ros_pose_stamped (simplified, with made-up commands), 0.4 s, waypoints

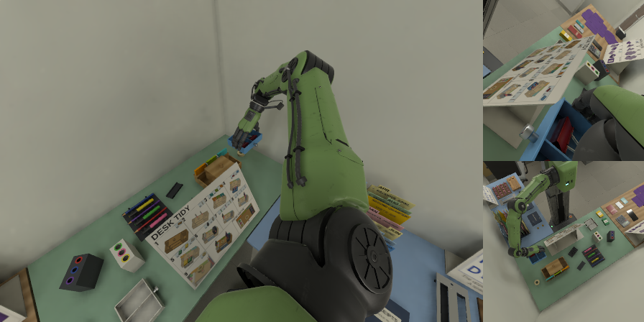R 465 -517 316, 15 -8 -99, -4 100 -9, 96, tips 17 -25 116, 22 116 117, 5 115 120, -11 115 118. Base. Head -49 46. Camera 103 -61 776, 46 -52 -72, -75 -66 0
pose: {position: {x: 0.4650, y: -0.5170, z: 0.3163}, orientation: {x: -0.023, y: 0.996, z: -0.042, w: 0.073}}
gripper: {position: 0.0960}
thumb: {thumb_x: 0.0175, thumb_y: -0.0248, thumb_z: 0.1164}
index: {index_x: 0.0215, index_y: 0.1162, index_z: 0.1172}
middle: {middle_x: 0.0049, middle_y: 0.1154, middle_z: 0.1204}
ring: {ring_x: -0.0115, ring_y: 0.1147, ring_z: 0.1179}
base: {forward: 0.0000, left: 0.0000, turn_left: 0.000}
head: {pan: -0.851, tilt: 0.800}

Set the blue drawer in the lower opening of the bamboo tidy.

pose: {position: {x: 0.4654, y: -0.5170, z: 0.2748}, orientation: {x: -0.023, y: 0.996, z: -0.039, w: 0.073}}
thumb: {thumb_x: 0.0104, thumb_y: -0.0193, thumb_z: 0.1173}
index: {index_x: 0.0215, index_y: 0.1007, index_z: 0.1225}
middle: {middle_x: 0.0053, middle_y: 0.1042, middle_z: 0.1226}
ring: {ring_x: -0.0109, ring_y: 0.1017, ring_z: 0.1217}
